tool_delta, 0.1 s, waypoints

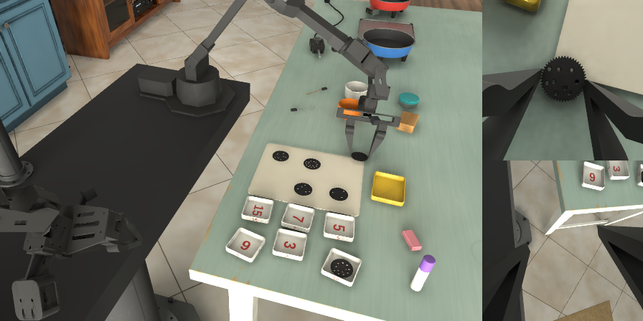R -188 482 375, 45 81 37, 89 -40 -21, 66. L 299 622 770, -15 87 -47, -96 -2 27, 41. Camera 635, 0 64 76, 100 0 0

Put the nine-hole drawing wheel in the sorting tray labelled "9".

R500500500500500500500 L537508472500500500497
